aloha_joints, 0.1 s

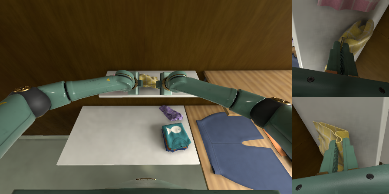R joints 63 28 -79 89 50 -61 -9, 591 -72 1192, 67 28 -69, -72 0 -69, 11. L joints 70 22 -88 84 50 -59 -1, 596 36 1193, 67 -27 -69, 72 -1 69, 3. Torso joints 608. Base. Head 0 48. Camera 93 0 1645, 67 0 -74, 0 -100 0
[1.221, 0.389, -1.543, 1.474, 0.869, -1.038, -0.023, 0.03, 1.102, 0.485, -1.378, 1.549, 0.865, -1.068, -0.151, 0.10, 0.608, 0.000, 0.000, 0.000, 0.002, 0.836]

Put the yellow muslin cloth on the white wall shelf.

[1.192, 0.410, -1.543, 1.530, 0.808, -1.059, 0.027, 0.00, 1.071, 0.504, -1.378, 1.601, 0.807, -1.081, -0.107, 0.05, 0.608, 0.000, 0.000, 0.000, 0.001, 0.836]
